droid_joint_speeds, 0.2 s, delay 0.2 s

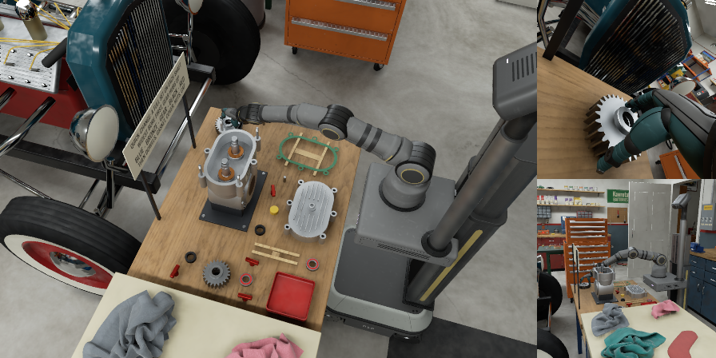R joints 4 68 -15 54 -22 17 46, 714 -174 753, 15 -9 -99, 84 -52 17, 81, tips 13 -9 104, 20 87 105, 6 88 105. Torso joints 460. Base. Camera 273 860 2028, 15 -54 -83, -96 -28 1

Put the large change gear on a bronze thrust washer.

[0.00, 0.00, 0.00, 0.00, 0.00, 0.00, 0.00, 0.10, 0.000, 0.010, 0.005, 0.000, -0.027, 0.001, 0.000, -0.018, -0.001, 0.000, 0.000, 0.000, 0.00]
